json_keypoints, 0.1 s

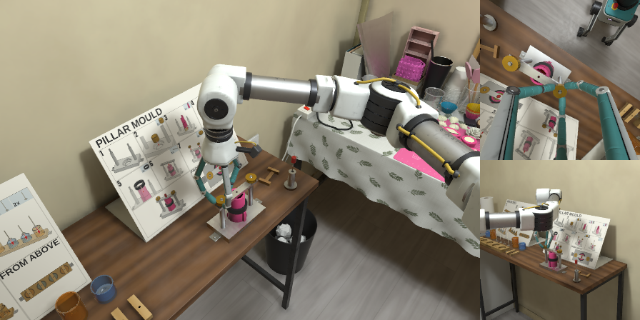R 599 -319 125, 0 0 -100, 25 97 0, 24, tips 0 -18 199, 17 7 199, -13 13 199. Base. Camera 279 223 798, 34 -68 -65, -90 -45 0
{"arm": {"points": [598.1, -319.5, 245.0, 593.2, -340.5, 125.0, 604.1, -298.1, 125.1], "thumb": [0.0, -18.4, 198.5], "index": [17.0, 6.7, 199.4], "middle": [-12.7, 13.3, 199.4]}, "base": [0.0, 0.0, 0.000]}

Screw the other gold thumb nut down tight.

{"arm": {"points": [598.0, -320.1, 245.5, 592.1, -332.8, 125.5, 604.8, -307.1, 125.6], "thumb": [0.0, -3.9, 193.8], "index": [-6.6, 1.1, 191.4], "middle": [2.0, -9.2, 190.5]}}
